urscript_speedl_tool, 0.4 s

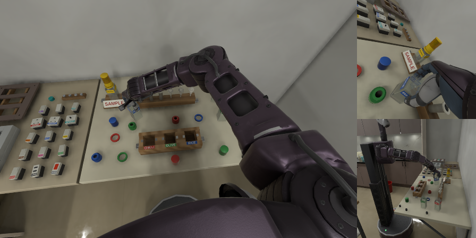R -212 562 429, 0 100 0, -69 0 73, 48, tips 13 8 105, 20 68 105, 5 70 105, -8 34 56, -18 33 50. Base. Head -19 58. Camera 658, 0 84 54, 100 0 0

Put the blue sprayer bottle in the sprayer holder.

speedl(in_tool([-0.001, 0.000, 0.005, 0.00, 0.00, 0.00]), a=5)
rq_move(132)
set_thumb([0.000, 0.008, 0.000])
set_index([0.000, 0.008, 0.000])
set_middle([0.000, -0.011, 0.000])
set_ring([0.000, 0.000, 0.000])
set_little([0.000, 0.000, 0.000])
set_base([0.000, 0.000, 0.000])
set_head([0.00, 0.00])
